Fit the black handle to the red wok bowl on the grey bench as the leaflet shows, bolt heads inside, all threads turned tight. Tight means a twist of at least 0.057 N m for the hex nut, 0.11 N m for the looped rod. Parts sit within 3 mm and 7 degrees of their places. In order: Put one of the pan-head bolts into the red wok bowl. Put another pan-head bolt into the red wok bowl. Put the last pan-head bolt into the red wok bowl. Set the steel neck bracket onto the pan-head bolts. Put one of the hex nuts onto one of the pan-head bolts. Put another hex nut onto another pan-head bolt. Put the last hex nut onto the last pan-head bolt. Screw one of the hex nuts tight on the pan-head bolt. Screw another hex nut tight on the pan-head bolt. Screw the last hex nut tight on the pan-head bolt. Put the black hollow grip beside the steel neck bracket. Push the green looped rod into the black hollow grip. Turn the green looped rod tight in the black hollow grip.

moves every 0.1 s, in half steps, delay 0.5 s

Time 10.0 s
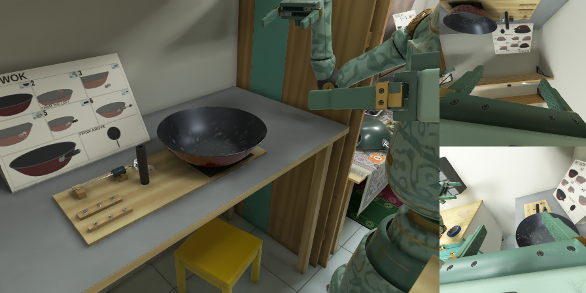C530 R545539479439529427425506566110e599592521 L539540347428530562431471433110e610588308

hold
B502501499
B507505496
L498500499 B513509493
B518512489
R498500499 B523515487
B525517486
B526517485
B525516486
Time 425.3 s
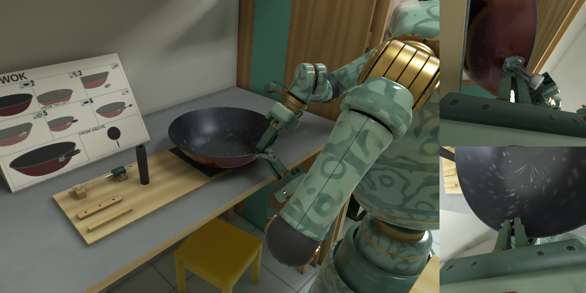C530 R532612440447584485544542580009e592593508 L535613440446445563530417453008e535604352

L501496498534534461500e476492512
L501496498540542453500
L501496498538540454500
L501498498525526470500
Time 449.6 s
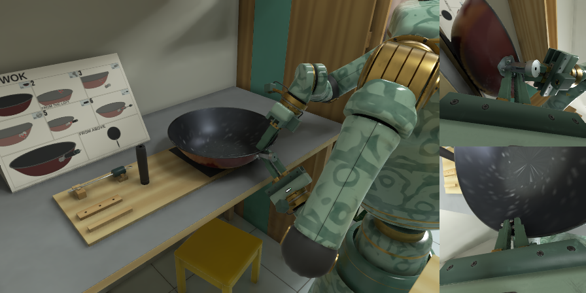C530 R532612440447584485544542580009e592593508 L535614440446445563570429498008e541606349

hold
hold
L503496499520520479500e484496510
L503494499539538455500
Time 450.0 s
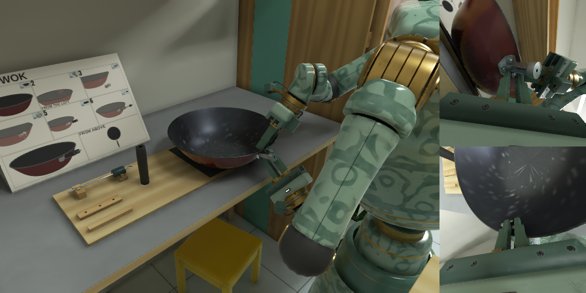C530 R532612441447584485544542580009e592593508 L535614440446445563565425490012e540606349

L503494499547546445500
L504496497545544449500
L502496496529528470500
L500498500510510489488
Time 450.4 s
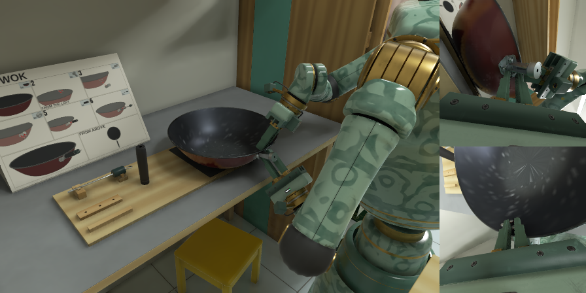C530 R532612441447584485544542580009e592593508 L535614440445445563563423488012e540606349

L500500500501502498500
hold
hold
L500498500498498504500
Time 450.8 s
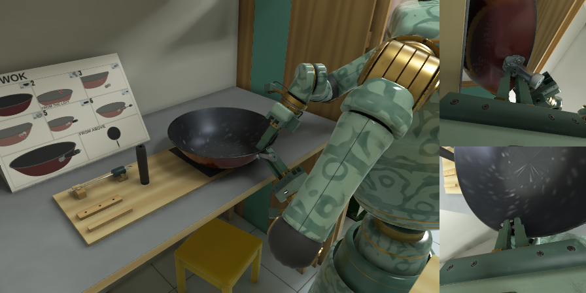C530 R532612441447584485544542580009e592593508 L535613440445445562523418448012e536605352

L500500500487486516500
L500500500476474528500
L499500502471470534500e512504495
L499502502472470533500
L500500500482482522500
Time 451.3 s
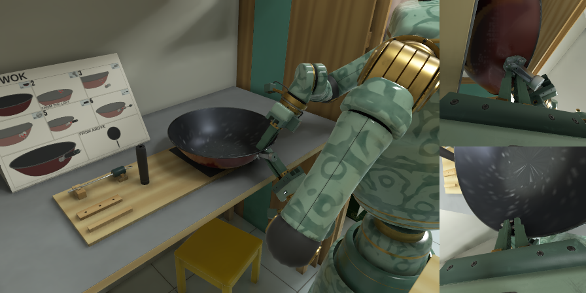C530 R532612440447584485544542580009e592593508 L535613440445445563520418446007e535604352

L500500500494494508500
hold
hold
L500500500491492509500
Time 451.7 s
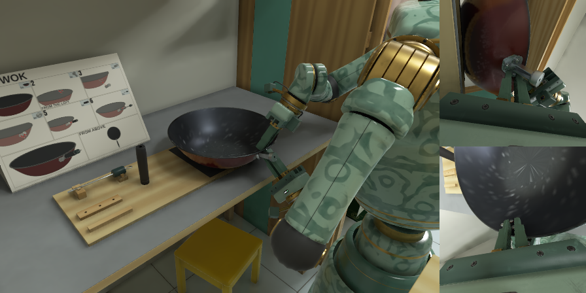C530 R532612440447584485544542580009e592593508 L535613440445445563541417463007e537605351

L500500500484484517500
L500500500488488514500
hold
hold
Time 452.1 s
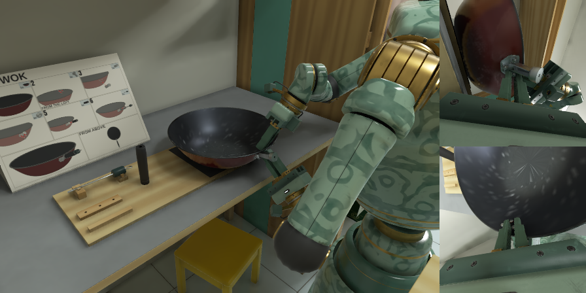C530 R532612440447584485544542580009e592593508 L535614440445444562552419473007e538605351

L500500500490490511500
L500500500483482520500
L500500500487486516500
hold
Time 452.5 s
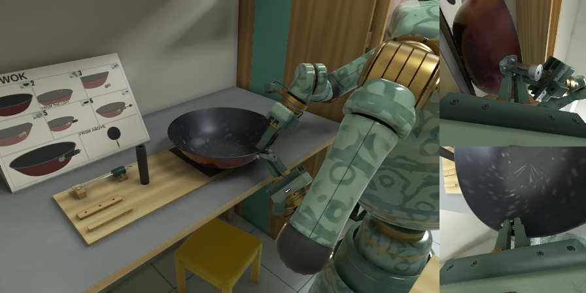C530 R532612440447584485544542580009e592593508 L535614440445445563560422483007e539606350

hold
L500498500505504494500
L500498500510508489510
L500498500506508492505
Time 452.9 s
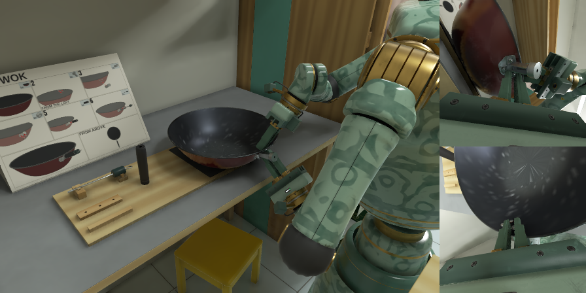C530 R532612440447584485544542580009e592593508 L535614440445445563566426492007e541606349

L502500501502504496500
hold
L500500500
hold
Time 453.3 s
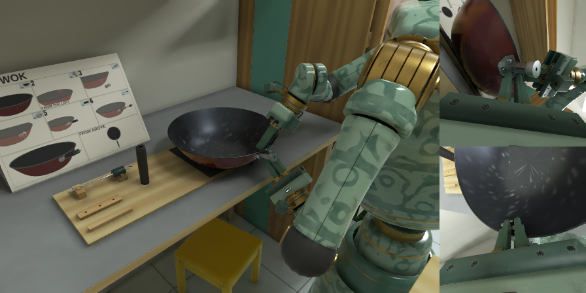C530 R532612440447584485544542580009e592593508 L535614440445445562567426494007e541606349

hold
L503498499501502498500
hold
L500498500503502499500
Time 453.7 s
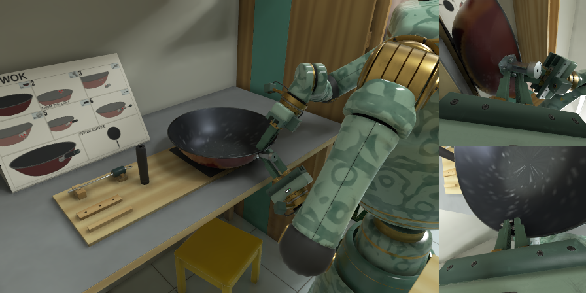C530 R532612440447584485544542580009e592593508 L535614440445445563564424489012e540606349

L500498500503500499488
L502500501500500500500
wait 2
L500500500499498502500
L500500500490490511500e497500501
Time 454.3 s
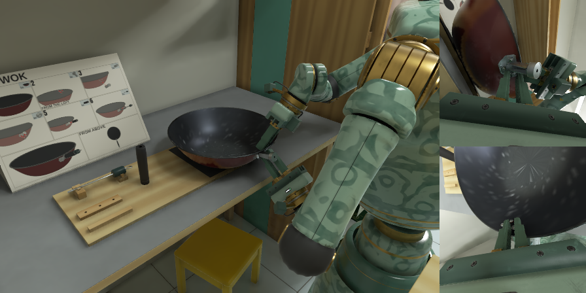C530 R532612440447584485544542580009e592593508 L535614440445445563563423488012e540606349

L500500500484484518500
L500500500487488516500
hold
hold
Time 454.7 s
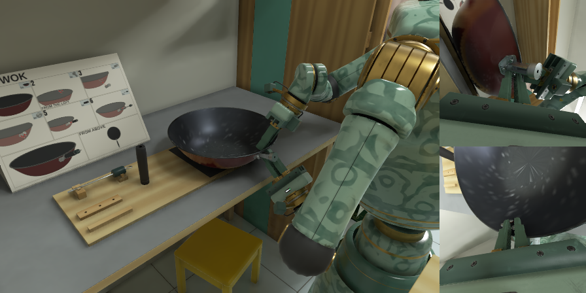C530 R532612441447584485544542580009e592593508 L535614440445445563563423488007e540606349

L500500500494494508500
L500500500488488514500
L500500500490490511500
hold
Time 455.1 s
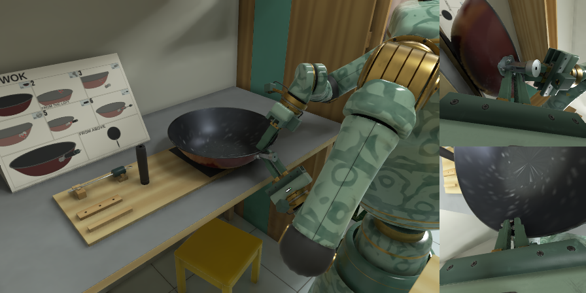C530 R532612441447584485544542580009e592593508 L535614440445445563571429499007e541606349

hold
L503498499511510488500
L503498499521520477510
L503498499516516483505
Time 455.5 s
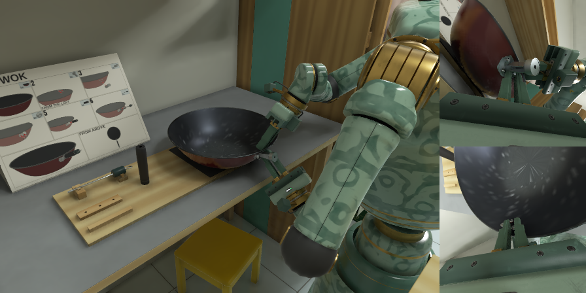C530 R532612440447584485544542580009e592593508 L535614440445444563574433505007e541606349

hold
hold
hold
hold
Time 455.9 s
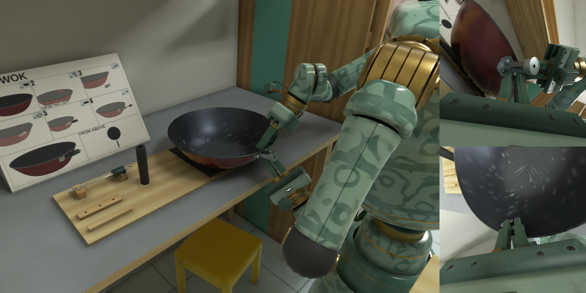C530 R532612440447584485544542580009e592593508 L535614440445445563573432504007e541606349

hold
hold
L503498499522522475500
L503496499544544451500
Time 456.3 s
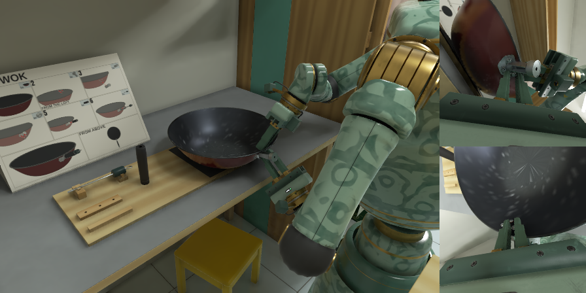C530 R532612440447584485544542580009e592593508 L535614440445445563568427494012e540606349

L503494499551554441500
L504494497548550444500e470488518
L501496498530530464500
L500498500511512488488
L500498500503502499500
hold
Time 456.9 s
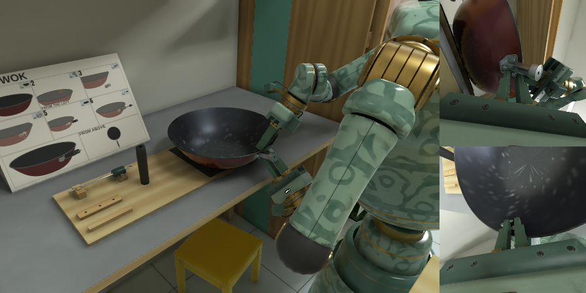C530 R532612440447584485544542580009e592593508 L535614440445444563551419473012e538606350

L500498500
hold
L500498500503502499500
L500498500504502497500
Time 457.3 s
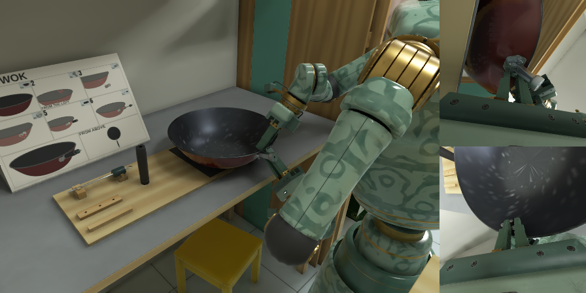C530 R532612440447584485544542580009e592593508 L535613440445445563518419445011e534604353

L500498500495496504500
L500500500490490511500
L500500500493492510500
L500498500497496505500
hold
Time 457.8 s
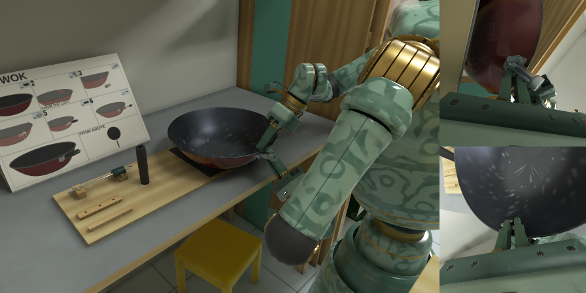C530 R532612440447584485544542580009e592593508 L535613440445445563518419444008e534604353

hold
L500500500495494506500
L500500500490490511500
L500500500493492510500
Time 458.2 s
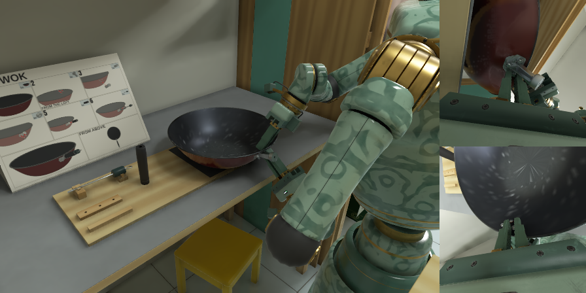C530 R532612440447584485544542580009e592593508 L535613440445445563523418448008e535604352

hold
hold
L500498500505504496500
L501498498507508490510
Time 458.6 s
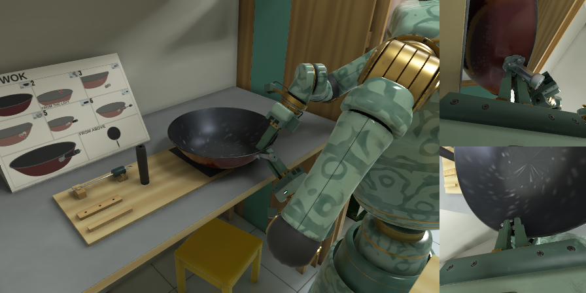C530 R532612440447584485544542580009e592593508 L535613440445445563526417450008e535604352

L502498501506506492505
L502498501
hold
hold
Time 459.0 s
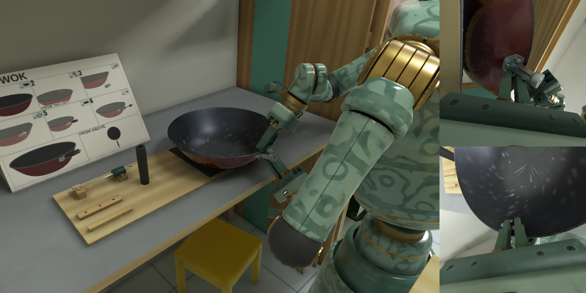C530 R532612440447584485544542580009e592593508 L535613440445445563531417454008e536604352

hold
hold
R500500500500500500510 L506502497
R500500500500500500507 L513508493
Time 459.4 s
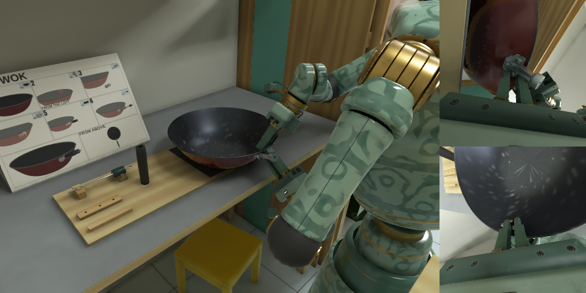C530 R532612440447584485544542580009e592593508 L535613440445445563525417450013e535604352

L523520490
L531530485
L532540474
R500498500 L523542460496498503537
R497494505 L498524443489494508500
R494486508 L468504427480490512500
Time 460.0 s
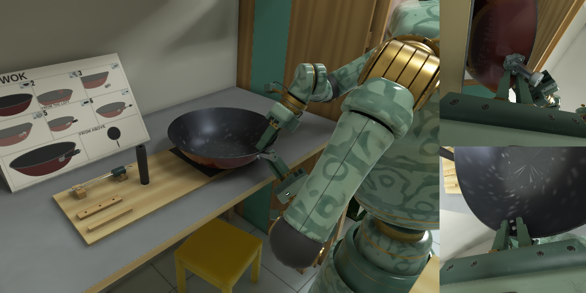C530 R532612440447584485544542580016e592593508 L537615439445445563525417450013e536605352

R496464503 L441484415470486518500e460432425
R500444496500498500536 L426472409464482522500e452410420
R490440493497494494500 L423460410462482525500
R471448496490488488500e471468491 L426452413458482528500
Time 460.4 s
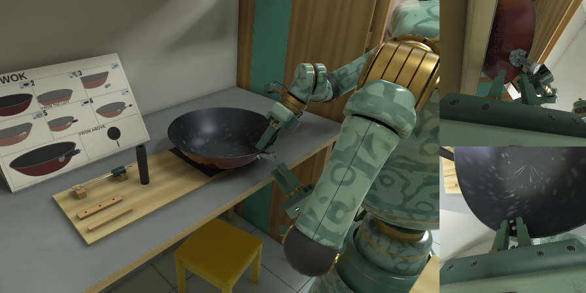C530 R532612441447584484544542580016e592593508 L543623432445445563527417452045e542607350

R437460503484478492500e483484489 L426442418455480530500
R412466508480466503500e492496489 L426434425452480536500
R418458506495460531500e500506491 L433432438446484539500
R436448500510460557500e511516497 L437436449439486543500
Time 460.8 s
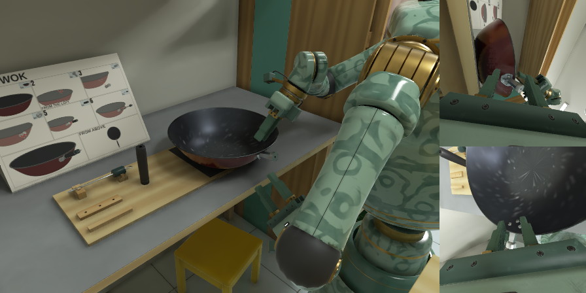C530 R531603441448584484543542580045e589589508 L529619414445454570543413476050e536594335

R458446494524466574500e520526501 L439448461436488545500
R472454490533474579500e527530505 L438464476430492547500
R474466493537488576500e530534502 L436490489427498545500
R475476500536502573500e532538499 L430514495423500543500
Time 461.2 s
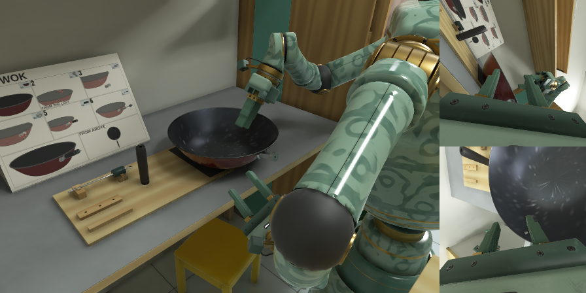C530 R519596441455584468532548582052e584585506 L515608399445464576561421507050e530567320

R482488513534518565500e533542488 L427538498422504536500
R489494526530530554500e531542480 L422552498421506531500
R497496528523530542500e526534477 L421560495419508525500
R502500522516524529500 L426564495420512519500
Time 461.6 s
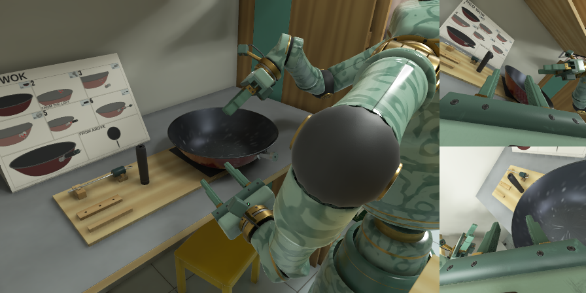C530 R507584440426557466485535592052e587589506 L500597390448489585582465546050e531539314

R504500514510516516500 L439558495423516514500
L460548495426522508500
L488530496430530508500
L512516499432538509500e491488509
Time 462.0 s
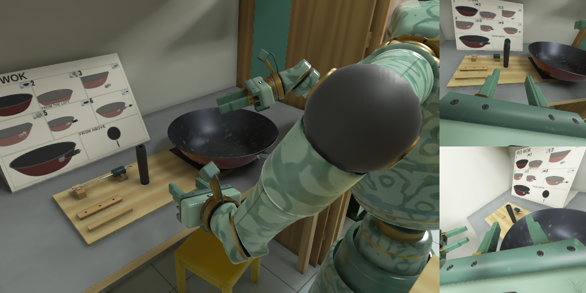C530 R503582444404526489490506599052e593596504 L483606390450525583586517547050e533530314

L529500501433548515500e494482508
L541488504434556517500e497482505
L537478508439560522500
L526474516443562527500
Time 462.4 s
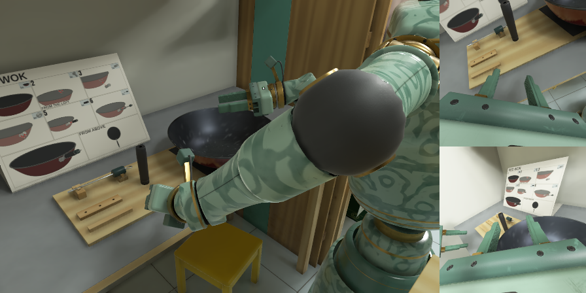C530 R503582446401517499499499600052e596600501 L472617389457562566588545515050e531531316

L506468528447564531500
L487464538450564535500
L468458549455560535500
L452454556459554535500e470680536
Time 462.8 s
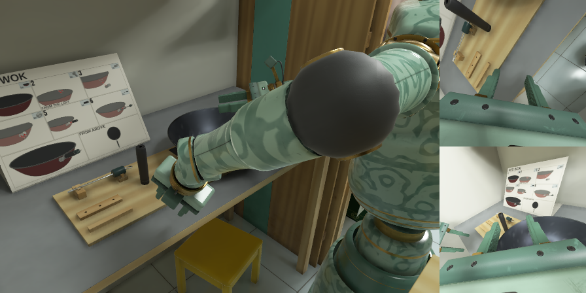C530 R504582446401517499499499600052e596600501 L479616390468584544577550460050e530528317

L440452568462550534500
L432448586464550531500
L435460593466550523500
L444482590469548508500
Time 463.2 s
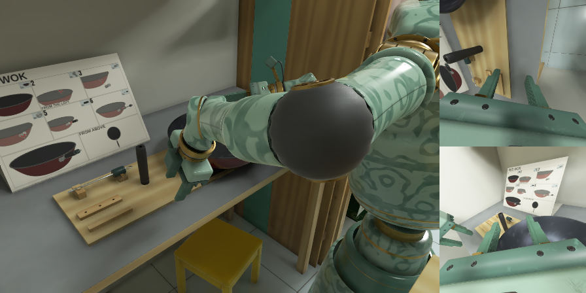C530 R504582446401517499499499600052e596600501 L479609397464589526534539414050e526535318

R501500498 L457504572474540498500
L473518551482530491500
L487518529489518492500
L496508512496508495500
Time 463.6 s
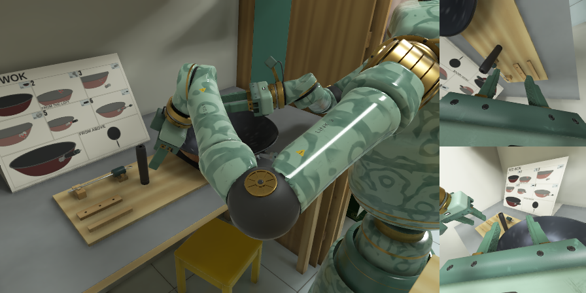C530 R503582446401517499499499600052e596600501 L466599412452586519490516402050e518568333

hold
hold
L499502502500500500496
L494510508
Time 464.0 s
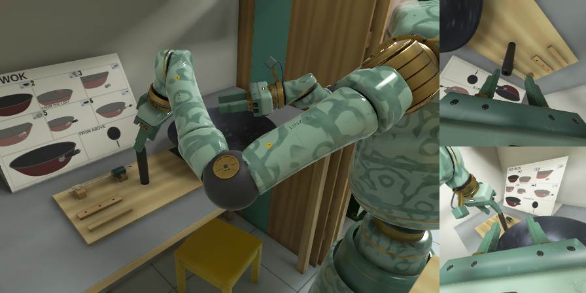C530 R503582446401517499499499600052e596600501 L458600426460590516464501407050e508574354

L489520512
L485530515
L484534514
L485530510
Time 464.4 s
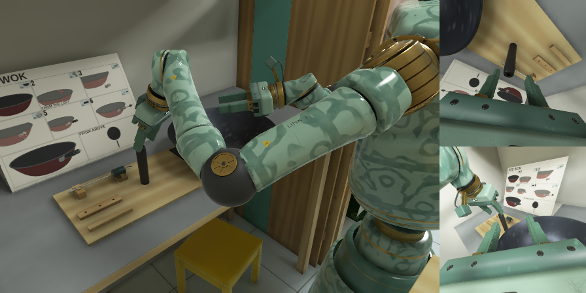C530 R503582446401517499499499600052e596600501 L457601427461591516462500408050e508575356

L488524505
L492516503
L497510501
L500504500
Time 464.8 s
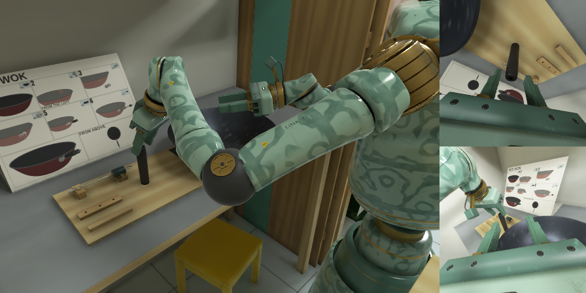C530 R503582446401517499499499600052e596600501 L455606430462591516462500408046e508577359

L500500500
hold
L500498500500500500460
L500498500500500500460
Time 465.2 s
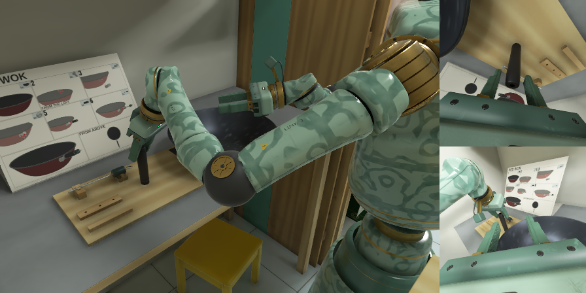C530 R503582446401517499499499600052e596600501 L452611431461591516462500408046e508579361

L503498499500500500462
hold
hold
L500500500
hold
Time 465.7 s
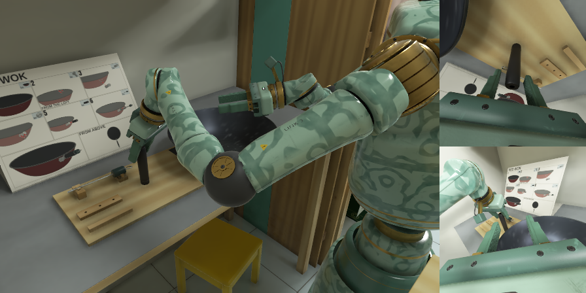C530 R503582446401517499499499600052e596600501 L452612431461591516462500408046e508579361

hold
L500488500
L503474499
L504450500
L506426501
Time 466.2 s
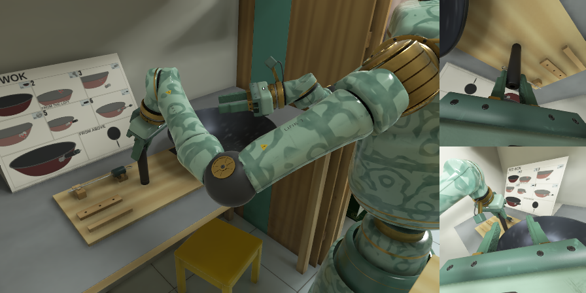C530 R503582446401517499499499600052e596600501 L452611431461591516462500408023e508579361

L512404504
L517392507
L526398511500508500500e480456512
L537412515500520500500e485462508
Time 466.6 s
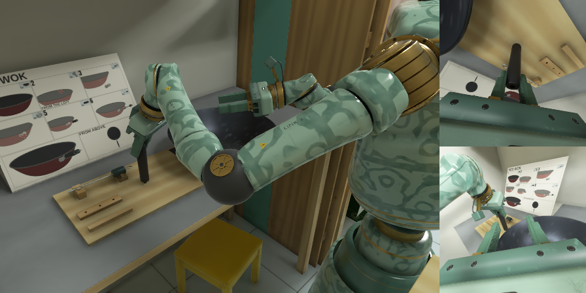C530 R503582446401517499499499600052e596600501 L452608431461591516462500408023e508578361

L553436523500538500500e493476501
L567458528500554500500
L580478533498564499500
L585488536498570499500
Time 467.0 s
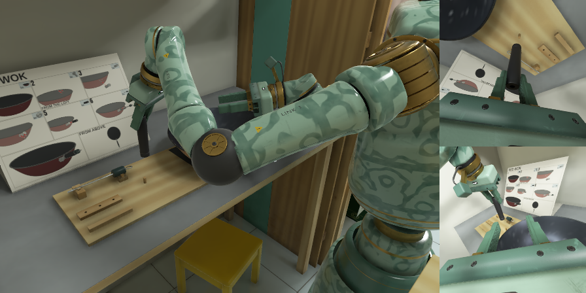C530 R503582446401517499499499600052e596600501 L455587432461591516461500408023e504570363

L587492537499574497500
L588492535501572498500
L577492529501562498500e500514518
L564494525500552500500
